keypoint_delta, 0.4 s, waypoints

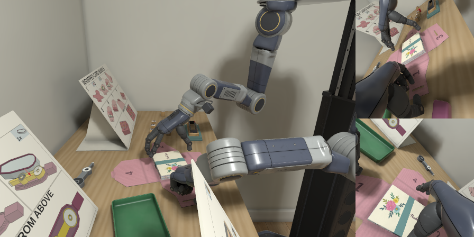R -18 374 696, 0 100 0, -95 0 -31, 96, tips 15 -21 118, 21 111 122, 4 115 120, -13 115 117, -28 112 96. L 43 417 516, -5 99 10, 47 11 -88, 14, tips 18 -26 106, 18 -67 108, 6 -44 75, -10 -40 66, -22 -39 59. Base. Camera 430, 1 35 94, 100 -2 0

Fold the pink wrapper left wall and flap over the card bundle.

R499494501501500500501500499t500500500i500504497m500500500r500500500l500500500 L500500500502500496498499504t500500500i500500500m500500500r500500500l501500500
